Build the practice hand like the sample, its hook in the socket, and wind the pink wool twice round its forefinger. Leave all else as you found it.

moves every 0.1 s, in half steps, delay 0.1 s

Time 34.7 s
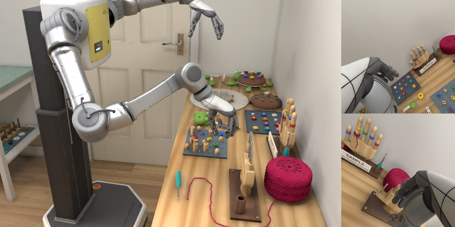C526 R541639493502600500597498475021t516532634i525569636m507570636r489544571e436620473 L534577591500600500402500522104t509510633i525388635m506387635r489387631e518543685

R477540604501518502500
R477540604499518503500
R477540604499518503500
R477540604501518502500
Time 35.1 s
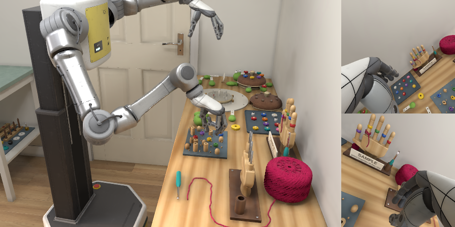C526 R536647515502600500592499462021t516532634i525569636m507570636r489544571e438630486 L534576591500600500402500522104t509510633i525388635m506387635r489387631e518543684

R476540602501518502500e516534573
R476540602501518502500
R478540601501518502500
R476542602501518502500
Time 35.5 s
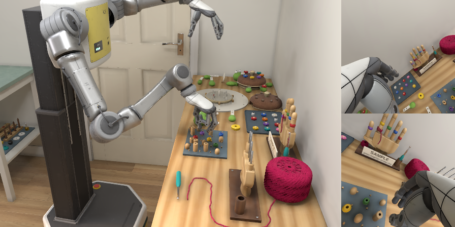C526 R531656536501600500586499450021t516532634i525569636m507570636r489544571e441638502 L534576591500600500402500522104t509510633i525388635m506387635r489387631e518543684

R477544600498518501500
R479546588498514501500e506516569
R486548562500510500500
R491542532
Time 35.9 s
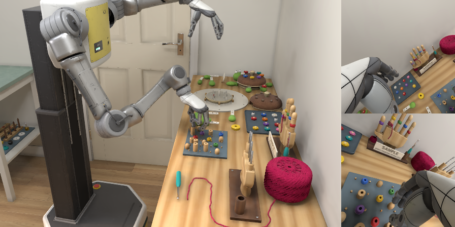C526 R527666557500600499579500439021t516532634i525569636m507570636r489544571e442644520 L534576591500600500402500522104t509510633i525388635m506387635r489387631e518543684

R494522511503502501500
hold
R499498498500500500500
hold
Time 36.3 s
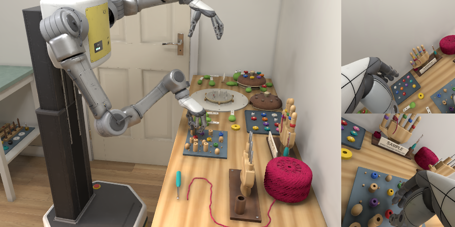C526 R525671561499600500578501437021t516532634i525569636m507570636r489544571e440645523 L534576591500600500402500522104t509510633i525388635m506387635r489387631e518543684

hold
hold
hold
R496498495
hold
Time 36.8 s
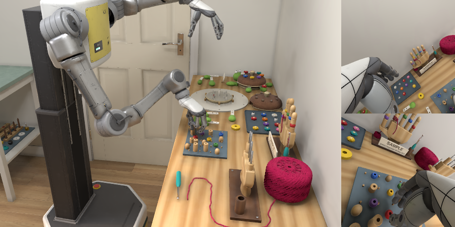C526 R526671561500600500578500437021t516532634i525569636m507570636r489544571e441645523 L534576591500600500402500522104t509510633i525388635m506387635r489387631e518543685

hold
hold
R497514499
R499530498
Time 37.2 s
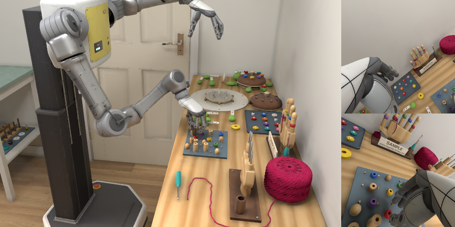C526 R525672561500600500578500437021t516532634i525569636m507570636r489544571e440645523 L534576591500600500402500522104t509510633i525388635m506387635r489387631e518543685

R499536498
R497532499
R496520500
R497510499t500502500i500498500m500498500
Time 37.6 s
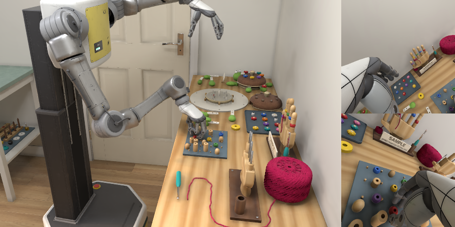C526 R526679561499600500578500437021t516532634i525569636m507570636r489544571e438646523 L534576591500600500402500522104t509510633i525388635m506387635r489387631e518543685

Rt501505500i500495500m500494500
R497502499i500495500
Rt501504500i500494500m500494500
Rt500503499i500498499m500498499
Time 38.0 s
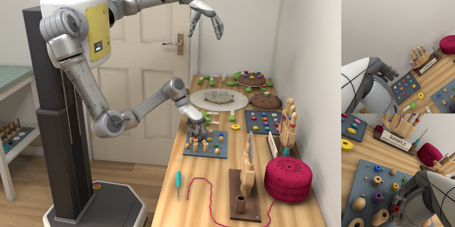C526 R525680561500600500578500437014t516535635i525565636m507565636r489544571e438646523 L534576591500600500402500522104t509510633i525388635m506387635r489387631e518543685

Rt501509497i499497498m499496498r500500498
Rt502515495i499495498m499495497r500500497
R498496501t501515495i499494498r500500497
R498486501t501514496i499492498m500494497r500500497
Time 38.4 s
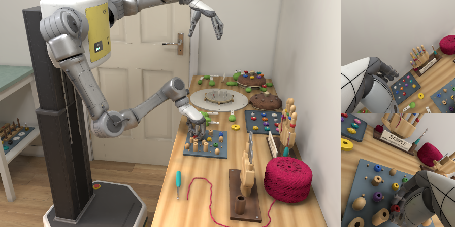C526 R525680561500600500578500437012t516537634i526565636m506564635r489544569e437646523 L534576591500600500402500522104t509510633i525388635m506387635r489387631e518543685

R499470498t501513496r500500497e513494495
R500444494t501512496r500500497e520488492
R500422485500498500500t501513496i498492497r500501497e525486488
R507420458500492500500t501513496r500501497e523482465
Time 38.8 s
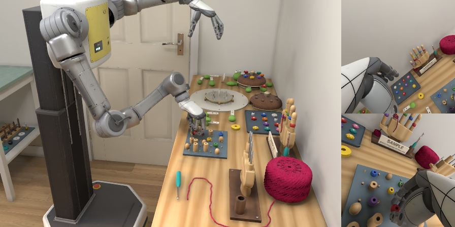C526 R526672560500600500578500437011t516537634i526565636m507564635r489544565e439645522 L534576591500600500402500522104t509510633i525388635m506387635r489387631e518543685

R514432428500486500500t501513496r500501497e515478440
R518446405500484500500t501513496r500501497e504474423
R519454398500482500500t501513496e499472416
R520458395500482500500t500513496r500501499e495468418
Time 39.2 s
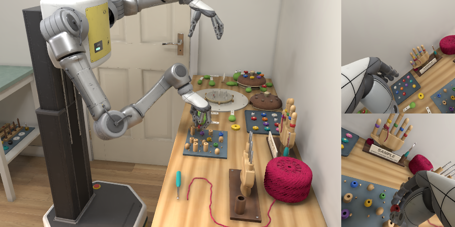C526 R529658544500600500584500445011t516537634i526565635m507564635r489546561e442641511 L534576591500600500402500522104t509510633i525388635m506387635r489387631e518543685

R521456397499482498500t500513496e492466419
R519456398499482498500t500513496e490462422
R518458398499482498500t500513496e489460425
R519456398499482498500t500513496
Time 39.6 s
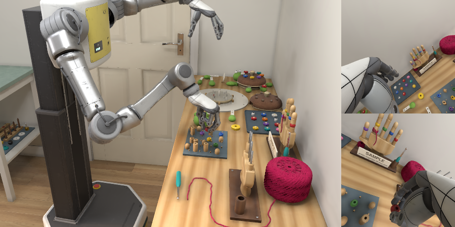C526 R534650523500600500590500457011t516537634i526565635m507564635r489546561e440634494 L534576591500600500402500522104t509510633i525388635m506387635r489387631e518543685

R519456398499480498500t500513496
R519458398499482498500t500513496
R519458398501482497500t500513496
R519458398501482497500t500513496
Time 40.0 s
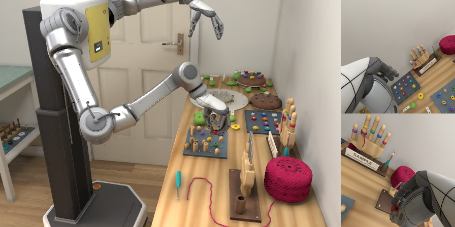C526 R539641501501600499595499470011t516537634i526565635m507564635r489546561e438625479 L534576591500600500402500522104t509510633i525388635m506387635r489387631e518543685

R519456398499482498500t500513496m500495498
R519456398499482498500t500513496
R520456399499482498500t500513496
R525460402499482498500t500513496
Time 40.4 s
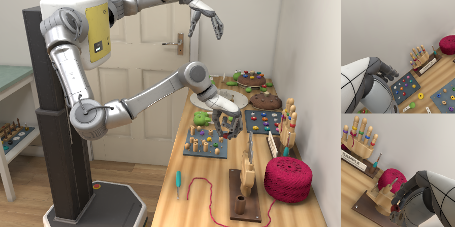C526 R544633479501600500599499484011t516537634i526565635m507564635r489546561e436614468 L534576591500600500402500522104t509510633i525388635m506387635r489387631e518543685

R536462408499480498500t500513496
R556478430499482498500t500513496
R568494455499484498500t500513496
R555514482497488499500t499513496
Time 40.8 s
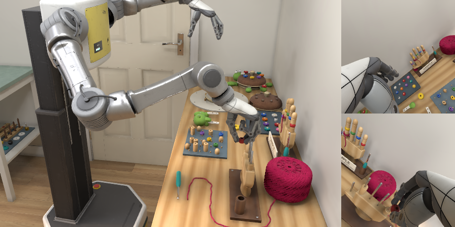C526 R554627461502600501600498498011t516537634i526565635m507564635r489546561e441602463 L533576591500600500402500522104t509510633i525388635m506387635r489387631e518543685

R531524496497494499500t499513496
R508520503t499513496
R499506503t499513496
Rt499513496
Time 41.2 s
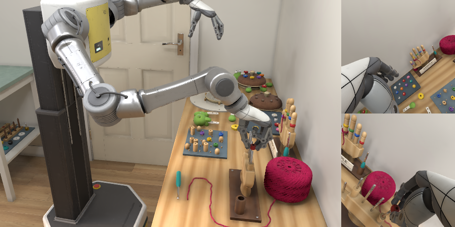C526 R560631459502600500600498502011t516537634i526565635m507564635r489546561e448600466 L534577591500600500402500522104t509510633i525388635m506387635r489387631e518543685

Rt499513496
R500498504t499513496
Rt499513496
R498496505t499513496
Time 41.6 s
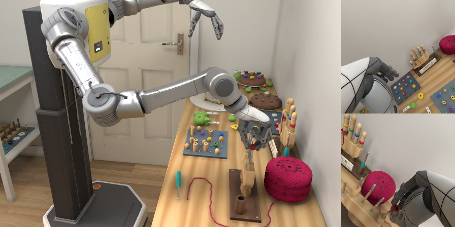C526 R560631460502600500600498502011t516537634i526565635m507564635r489546561e448601466 L534576591500600500402500522104t509510633i525388635m506387635r489387631e518543685

R499496507t499513496
R499496507t499513496
Rt499513496
Rt499513496
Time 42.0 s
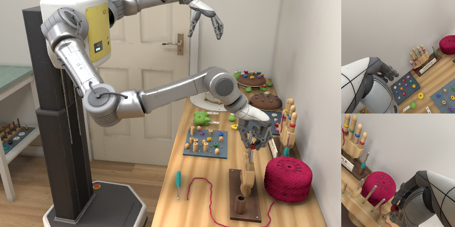C526 R560631460502600500600498502011t516537634i526565635m507564635r489546561e448601466 L533576591500600500402500522104t509510633i525388635m506387635r489387631e518543685

Rt499513496
Rt499513496
R498502501502500499500t499513496
R497504499t499513496
R496506501t499513496
R496506501t498513496
